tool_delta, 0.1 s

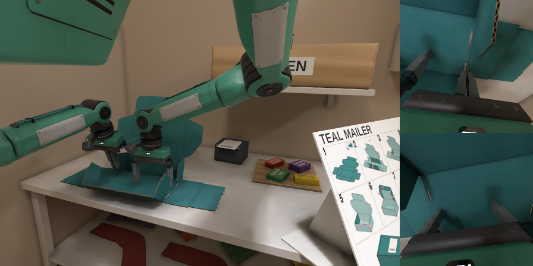R -149 362 719, 0 100 0, -96 0 30, 108. L -292 326 781, 12 94 31, -95 1 32, 3. Base. Camera 377, 0 26 97, 100 -2 0

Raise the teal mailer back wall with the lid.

R504498478497500489499 L504498509502503500502 B500500500
